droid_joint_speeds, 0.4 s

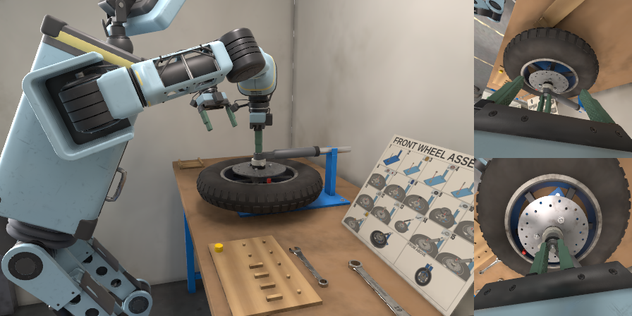R joints 133 -3 -113 73 115 -74 92, 514 60 200, 0 0 -100, 40 92 0, 19. L joints 112 71 -77 130 97 -68 -2, 427 218 259, 24 -44 -86, 88 48 0, 110. Torso joints 419. Base. Camera 158 -994 449, 25 94 -25, 97 -26 -2

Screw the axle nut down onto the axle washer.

[0.15, -0.08, -0.23, -0.02, 0.27, 0.14, 1.90, 1.00, 0.01, 0.00, 0.01, 0.00, 0.00, -0.01, 0.00, 0.00, -0.002, 0.000, 0.000, 0.000]
